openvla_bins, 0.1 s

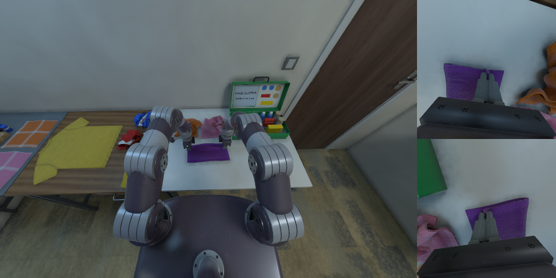R 111 52 954, 0 58 81, 8 81 -58, 4. L -131 63 944, 0 57 82, -8 -82 57, 4. Base. Head 0 54. Camera 839, 0 -58 -81

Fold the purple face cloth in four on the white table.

128 128 128 128 128 128 11 128 128 128 128 128 128 11 128 128 128 128 128
